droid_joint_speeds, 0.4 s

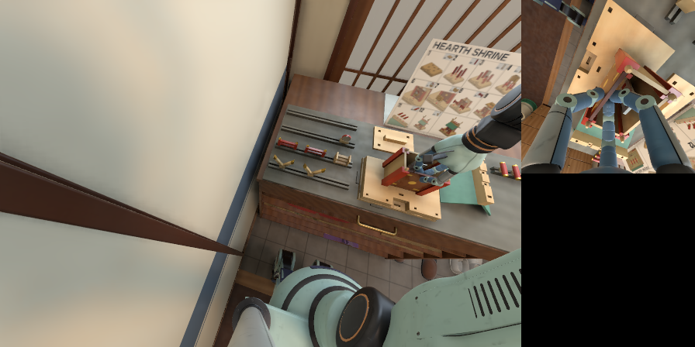R joints 21 13 111 1 50 -21, 389 -159 143, -4 -3 -100, 100 1 -4, 7, tips 0 -15 147, 8 6 145, -8 6 145. Torso joints 276. Base. Camera 30 228 641, 40 12 -91, 30 -95 0

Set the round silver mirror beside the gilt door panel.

[0.00, 0.00, 0.00, 0.00, 0.00, 0.00, 0.62, 0.000, -0.047, -0.001, 0.049, 0.027, 0.002, -0.051, 0.027, 0.002, 0.000, 0.000, 0.000, 0.000]
